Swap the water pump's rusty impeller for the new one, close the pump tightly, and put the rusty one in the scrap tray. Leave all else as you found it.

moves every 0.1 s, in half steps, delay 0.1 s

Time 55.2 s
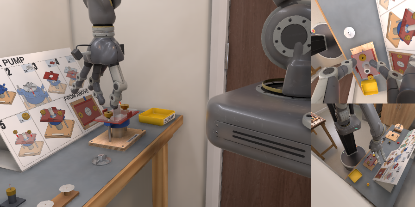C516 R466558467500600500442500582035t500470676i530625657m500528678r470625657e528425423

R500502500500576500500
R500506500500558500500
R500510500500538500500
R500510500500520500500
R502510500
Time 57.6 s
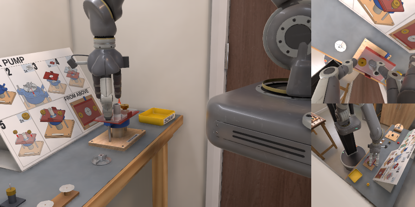C516 R465566467499600500487500599031t500471676i530625657m500526678r470623658e523428423

hold
Rt500506500m500495500
hold
Rt500506500m500495500
R500500500500498500500t500500499m500495500
R500500502500494500500t500499499m500495500
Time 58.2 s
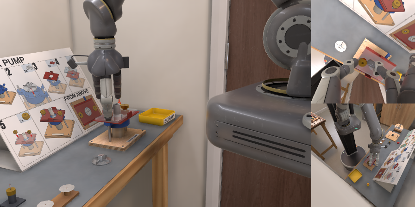C516 R465566466499600500487500599023t500475677i530625657m500521678r470623658e523428423

R500500502502486500500t500503499m500499500
R500498500502448500500t500512497i500496503m500489496r500499500
R500498498500410500500t500520493i500493506m500479490r500496503
R500498502500392500500t500524490i500493506m500470485r500493506
R500496502500388500500t500522491i500492506r500493505
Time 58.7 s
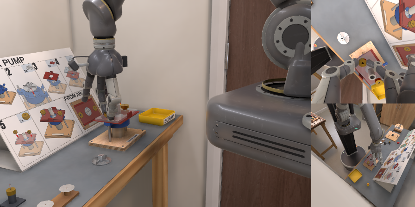C516 R465566466499600500433499575017t500477676i530619661m500518677r470616665e525428427

R498496502500388500500i500492506r500495504
R498496502502388500500i500492506r500495503
R496496497500388500500i500492505r500494504
R497496491500388500500i500492505
R499498496502388500500i500492505r500494503
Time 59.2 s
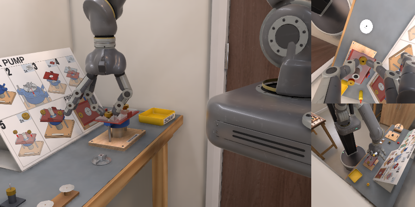C516 R465565467499600500401499489017t500478675i530608669m500518677r470608670e529428432

R501502494500396498500i500492505m500474488
R505508495498436498500t500510496i500493504m500479490r500496502
Rt500511496i500496502m500478490r500495502
Rm500477489r500495503
R506510499500500498500t500512495i500498501r500495502
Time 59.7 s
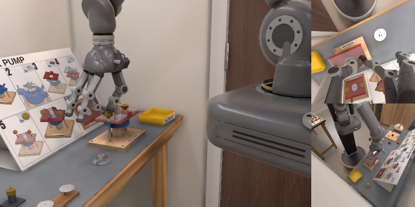C516 R464564466499600501424499435003t500486673i530598675m500513675r470600674e533429436

Ri500498501r500495502
hold
hold
R506508499t500509496i500502499m500480491r500502499
R506504499t500499500i500513493m500493497r500514493
R506498499t500488503i500521487m500509502r500522487
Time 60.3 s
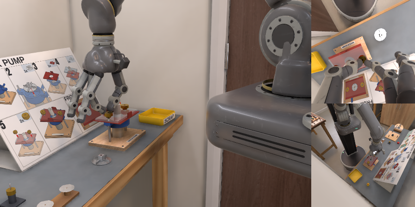C516 R465563466499600501424500434003t500486673i530601674m500513675r470599674e533428436

R507492497t500483503i500518488m500515503r500519488
R504486499498508500500t500482503i500513490m500517503r500516489
R500482500500518500500t500490501i500510492m500510501r500511491
R500486500500536500500t500496500i500507494m500503500
R500490498498556500500
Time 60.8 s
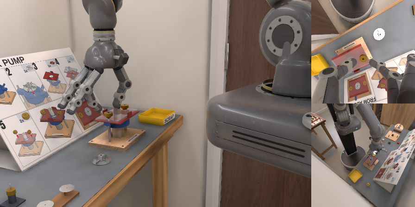C516 R465560466499600501416500446036t500469676i530623658m500529678r470623658e534427434

R500492500498574500500
R500494502500586500500
R500496502500592500500
R500496500500592500500
R500496500500592500500
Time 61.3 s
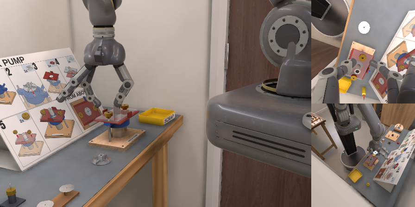C516 R465559467499600500401499516035t500469675i530625657m500528678r470624657e532426430

R502496500500592500500
R502496500500592500500
R500496500500592502500
R500498500500586502500
R502502500498576500500
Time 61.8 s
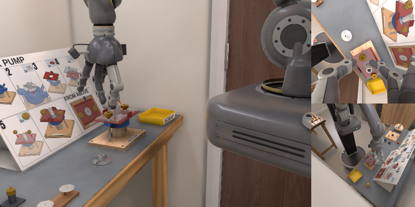C516 R465558467499600501450499586035t500469675i530625657m500528678r470624657e529425424

R502508502498558500500
R500510502500538500500
R500510500502518500500
R500508498500506500500
hold
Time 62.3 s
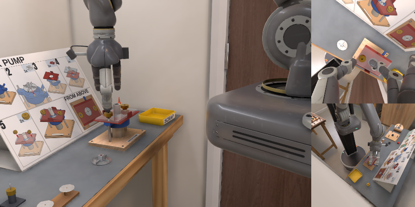C516 R465560467499600500488499599035t500469675i530625657m500528678r470624657e527426422

R500502500
hold
hold
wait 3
R500502500t500501500m500498499
R500504500t500506499i500496504m500489497r500497503
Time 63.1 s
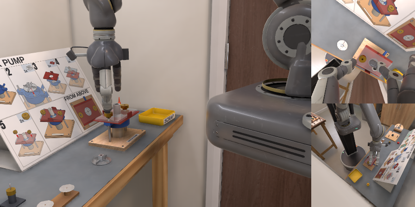C516 R465560467499600500488500599035t500469675i530625657m500528678r470624657e526426423

R500510500t500502500i500499500m500497500r500500501
R502512500t500508498i500496503m500489497r500496504
R502514500t500499501i500502498m500504502r500501499
R500514502
R500514500m500507502
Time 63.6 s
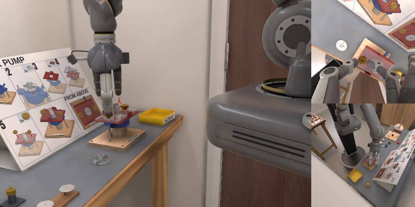C516 R466563467500600500488500599024t500474675i530623658m500522677r470623659e525427423

R500512500
R500508500
R500506500
hold
R500500500
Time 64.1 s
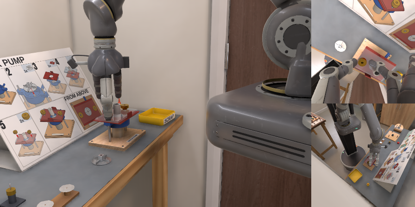C516 R466566467500600500488500599031t500472676i530624657m500526678r470624657e524428424

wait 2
R500500500500498500500t500504500m500496500
Rt500505500
Rt500505500m500496500
R500500500500498500500t500499500m500495500
R500500502502496500500t500499500
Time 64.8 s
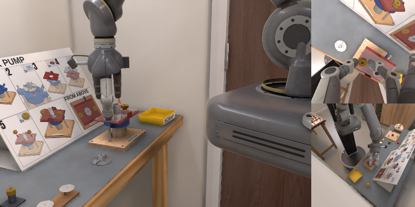C516 R466566466500600500487500599025t500474676i530624657m500523678r470624657e523428424

R500500502502486500500m500495500
R500498500500448498500m500495500
R500498500500410498500t500505498m500495498
R500498500500392500500t500513496i500494505m500483493r500494505
R500498498500390500500t500520492i500493506m500473487r500493506
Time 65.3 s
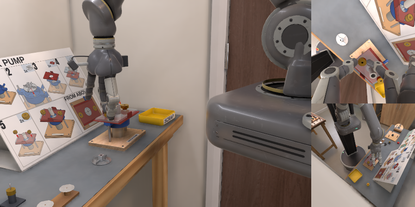C516 R465566467500600501441499581020t500474676i530624657m500518678r470624657e526428428

R500498500500390500500t500521492i500492506m500471486r500492506
R500498500500390500500t500521492i500492506m500470485r500492506
R499498494498388498500t500519493i500492506m500470485r500492506
R498498490500388498500i500492505r500492505
R500500488498390500500t500516494i500492505m500469485r500492505
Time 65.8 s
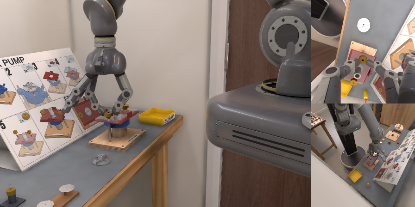C516 R465565468500600501400500499015t500479674i530613666m500518678r470613666e530429433

R508506489498398498500t500511496i500492505m500479490r500492505
R512508488498438498500i500492505m500478489r500492505
R514508486496478497500t500508496i500492505m500477488r500492505
Rt500509496i500493503m500477488r500493504
R518506487497502495500
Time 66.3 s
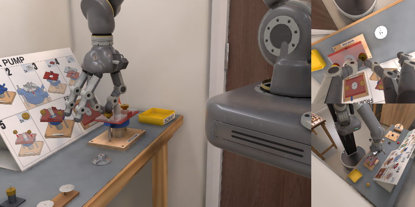C516 R463564468498600502425499433001t500487672i530600674m500511675r470600674e533429438

Ri500497501
Ri500498501r500498500
hold
Rr500498500
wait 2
R518504487t500506497i500503499m500481490r500503499
R518502487t500497500i500514493m500495496r500515493
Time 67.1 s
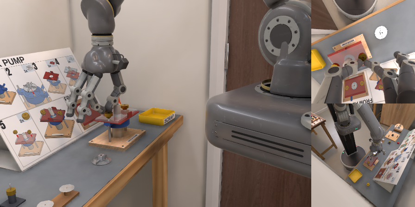C516 R463564468498600502425500434001t500487672i530596676m500511675r470595676e533429437

R518496487t500487503i500524486m500511501r500519490
R518488487t500483504i500521486m500517503r500521487
R511482492498508498500i500516487m500517503r500515489
R500484500498518498500i500508493m500510502r500511491
R498488502498538500500m500503501
